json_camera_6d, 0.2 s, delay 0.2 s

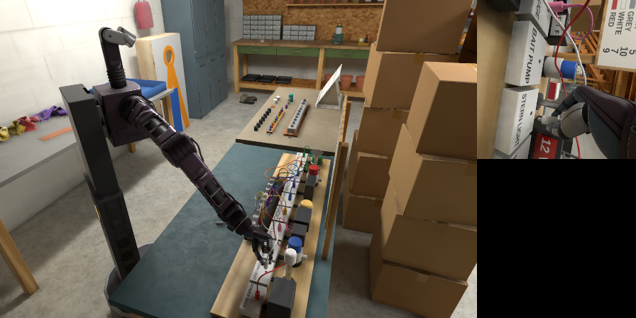R 88 328 930, 16 92 -35, 98 -12 13, 3, tips 12 29 104, 13 50 106, 5 38 54, -9 36 48, -18 35 44. Base. Camera 838, -2 -87 -50
{"arm": {"position": [0.088, 0.328, 0.930], "rotation": [-0.081, 0.366, 0.927, 0.983, -0.122, 0.134], "gripper": 0.003, "thumb": [0.012, 0.029, 0.104], "index": [0.013, 0.050, 0.106], "middle": [0.005, 0.038, 0.054], "ring": [-0.009, 0.036, 0.048], "little": [-0.018, 0.035, 0.044]}, "base": [0.000, 0.000, 0.000]}

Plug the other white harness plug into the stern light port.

{"arm": {"position": [0.089, 0.336, 0.937], "rotation": [-0.034, 0.293, 0.956, 0.978, -0.185, 0.092], "gripper": 0.000, "thumb": [0.013, 0.037, 0.102], "index": [0.014, 0.042, 0.104], "middle": [0.005, 0.038, 0.054], "ring": [-0.009, 0.036, 0.048], "little": [-0.018, 0.035, 0.044]}, "base": [0.000, 0.000, 0.000]}
